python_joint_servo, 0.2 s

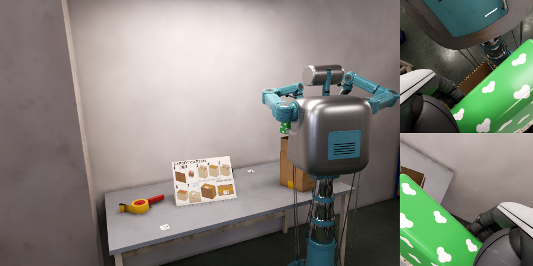R joints 100 69 -66 108 91 -107 42, 388 -356 1332, -34 3 -94, 94 -6 -34, 54, tips 15 12 124, 21 80 125, 3 81 125. L joints 105 2 -87 71 115 -96 -81, 417 -24 1269, 35 19 -92, 82 40 39, 54, tips 16 -13 124, 21 -82 125, 4 -82 125. Torso joints 479. Base. Camera -1426 875 1607, 97 -10 -21, -11 -99 -5
right.servo_j([1.749, 1.206, -1.158, 1.882, 1.590, -1.859, 0.733])
right.gripper.move(0.054)
right.move_thumb(0.015, 0.012, 0.124)
right.move_index(0.021, 0.080, 0.125)
right.move_middle(0.003, 0.081, 0.125)
left.servo_j([1.824, 0.027, -1.514, 1.247, 2.004, -1.677, -1.411])
left.gripper.move(0.054)
left.move_thumb(0.016, -0.013, 0.124)
left.move_index(0.021, -0.082, 0.125)
left.move_middle(0.004, -0.082, 0.125)
torso.move(0.479)
base.move(0.000, 0.000, 0.000)

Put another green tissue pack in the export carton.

right.servo_j([1.752, 1.204, -1.156, 1.881, 1.593, -1.863, 0.734])
right.gripper.move(0.039)
right.move_thumb(0.017, 0.039, 0.119)
right.move_index(0.021, 0.062, 0.122)
right.move_middle(0.004, 0.069, 0.122)
left.servo_j([1.831, -0.115, -1.523, 1.065, 1.997, -1.680, -1.455])
left.gripper.move(0.039)
left.move_thumb(0.017, -0.040, 0.119)
left.move_index(0.020, -0.063, 0.123)
left.move_middle(0.005, -0.072, 0.123)
